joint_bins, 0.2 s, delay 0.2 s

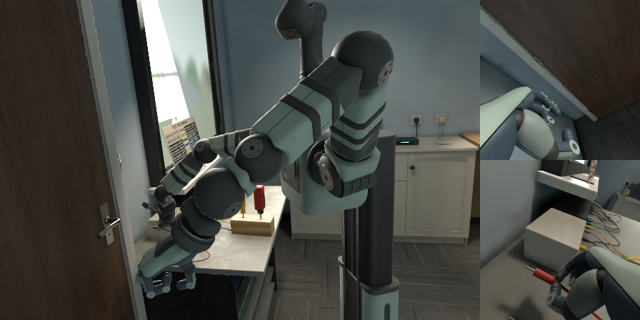R joints 84 36 39 53 57 16 72, 532 -546 102, 48 -22 -85, -51 -86 -7, 0, tips 14 30 90, 16 45 91, 6 37 56, -8 35 50. L joints 169 34 -23 107 -7 -26 -39, 478 382 405, -3 -17 -99, -99 16 0, 13, tips 14 -21 91, 14 -58 92, 6 -37 62, -8 -34 56. Torso joints 832. Base. Camera 448 892 739, -19 -95 -25, -97 22 -8

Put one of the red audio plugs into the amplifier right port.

156 154 122 174 122 159 134 0 129 130 127 129 127 127 128 128 128 128 128 126 127 128 129 127 128 128 128 44 128 128 128 128 128 128 128 128 128 128 128 128 128 128 128 128
